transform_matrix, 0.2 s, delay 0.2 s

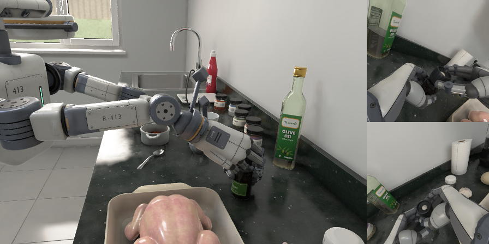R 721 -45 109, 31 69 -66, 91 -42 -1, 41, tips 15 18 125, 24 74 126, 6 74 125, -10 40 66, -21 39 59. L 723 -37 56, 30 -90 -33, -95 -32 0, 39, tips 15 -19 124, 21 -72 126, 4 -73 126, -12 -72 122, -28 -67 109. Camera 731 -617 388, -25 91 -35, 96 27 3
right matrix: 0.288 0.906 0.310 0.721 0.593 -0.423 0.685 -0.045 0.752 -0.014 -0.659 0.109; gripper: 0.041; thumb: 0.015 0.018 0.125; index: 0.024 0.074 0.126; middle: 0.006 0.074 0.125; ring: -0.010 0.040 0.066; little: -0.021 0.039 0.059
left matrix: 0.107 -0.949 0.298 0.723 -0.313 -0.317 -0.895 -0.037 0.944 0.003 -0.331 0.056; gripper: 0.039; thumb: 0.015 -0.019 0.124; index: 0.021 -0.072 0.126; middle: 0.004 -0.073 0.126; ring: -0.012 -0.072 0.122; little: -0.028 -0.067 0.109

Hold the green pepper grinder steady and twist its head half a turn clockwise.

right matrix: 0.246 0.933 0.261 0.721 0.612 -0.359 0.705 -0.045 0.752 -0.014 -0.659 0.109; gripper: 0.023; thumb: 0.018 0.053 0.113; index: 0.022 0.058 0.121; middle: 0.006 0.060 0.120; ring: -0.010 0.040 0.063; little: -0.021 0.039 0.057
left matrix: 0.108 -0.949 0.298 0.723 -0.312 -0.317 -0.896 -0.037 0.944 0.004 -0.330 0.056; gripper: 0.024; thumb: 0.016 -0.053 0.113; index: 0.020 -0.054 0.121; middle: 0.004 -0.060 0.122; ring: -0.012 -0.067 0.121; little: -0.027 -0.068 0.109
